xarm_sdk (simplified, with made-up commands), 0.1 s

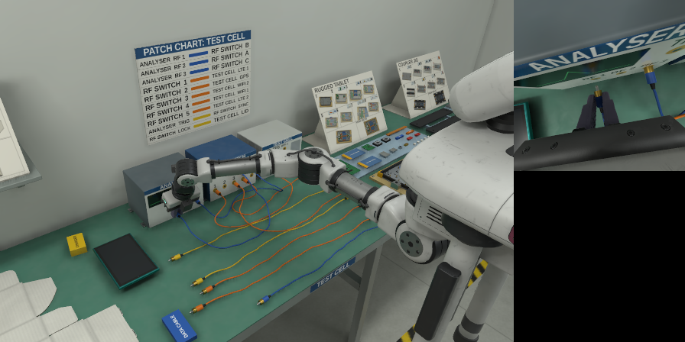R 912 293 852, 43 0 -91, 1 -100 0, 13. Base. Camera -65 755 1666, 66 -54 -52, -62 -78 2
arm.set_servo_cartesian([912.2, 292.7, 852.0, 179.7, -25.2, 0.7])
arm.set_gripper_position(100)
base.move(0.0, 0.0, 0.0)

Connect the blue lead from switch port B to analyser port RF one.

arm.set_servo_cartesian([925.2, 291.8, 853.1, 179.7, -25.3, 0.6])
arm.set_gripper_position(0)
